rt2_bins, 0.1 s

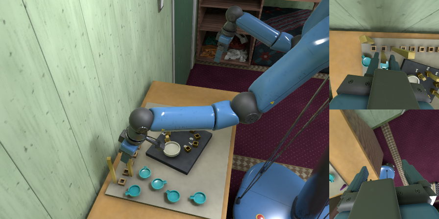R 523 -200 153, 17 0 -98, 0 -100 0, 94. L 601 540 137, 34 3 -94, 8 -100 0, 29. Camera 175 1003 935, 36 -63 -69, -88 -47 -3

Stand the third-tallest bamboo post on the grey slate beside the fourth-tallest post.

0 128 128 128 128 128 128 0 128 128 127 128 128 128 254
